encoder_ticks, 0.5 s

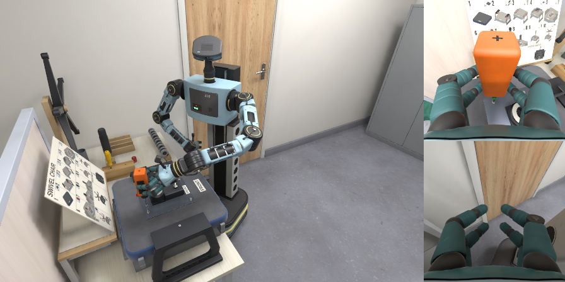R joints 4 40 -87 104 -121 104 142, -62 -221 654, -80 -41 -43, -46 89 0, 21, tips 18 -19 131, 19 18 131, -19 18 131, -19 -18 131. L joints 74 38 -67 63 113 -38 47, 725 148 1014, 62 -68 -40, -73 -68 2, 35, tips 18 27 130, 19 -24 129, -19 -25 129, -19 27 131. Torso joints 646. Base. Camera 1149 760 1635, -70 -48 -52, -56 83 -2
2096,2502,1056,3229,666,3235,3660,21,18,-19,131,19,18,131,-19,18,131,-19,-18,131,2891,2479,1285,2763,3334,1610,2577,35,18,27,130,19,-24,129,-19,-25,129,-19,27,131,646,0,0,2048

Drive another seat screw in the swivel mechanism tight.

2095,2502,1055,3230,664,3233,3662,21,18,-18,131,19,18,132,-19,18,131,-19,-19,131,2906,2493,1268,2793,3308,1623,2627,20,18,-1,119,22,13,111,-16,15,109,-16,-15,108,646,0,0,2048
